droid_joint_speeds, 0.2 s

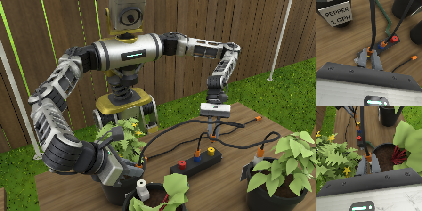R joints 82 35 -65 40 119 -96 -85, 581 -231 223, -4 75 -66, 100 5 -1, 14. L joints 78 56 -91 115 62 -46 28, 493 134 126, 50 -42 -76, -64 -77 0, 14. Torso joints 427. Base. Camera 982 -401 668, -74 44 -51, 52 86 -1

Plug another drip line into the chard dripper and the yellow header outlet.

[-0.31, -0.05, 0.23, -0.22, 0.29, 0.04, -0.27, 1.00, -0.49, 0.12, 0.06, 0.02, -0.90, 0.67, 0.42, 1.00, 0.001, 0.000, 0.000, 0.00]
